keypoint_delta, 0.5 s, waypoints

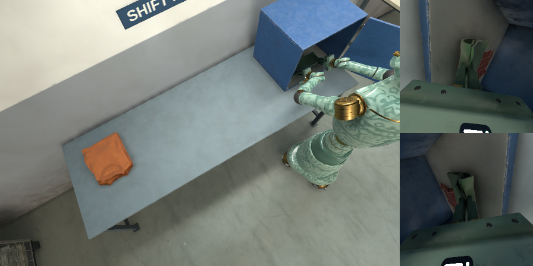R 789 1476 1191, -45 61 65, 29 79 -54, 7. L 618 1480 1097, -33 63 70, -32 -78 54, 7. Base. Camera 1547, -10 92 39, 99 11 0

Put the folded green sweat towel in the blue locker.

R513519477502502498499495503 L513519477500503498497496503 B500500500
